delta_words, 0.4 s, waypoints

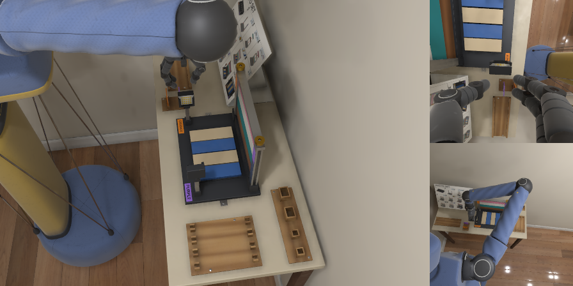R -107 978 971, 0 100 -1, -99 0 -13, 45, tips 0 -35 177, 15 33 178, -15 33 178. Base. Camera 2066, 0 81 58, 100 0 0

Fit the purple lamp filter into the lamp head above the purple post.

R left 19 down 64 away 81 tipleft 3 close 15t500506500i500494500m500493500 B500500499
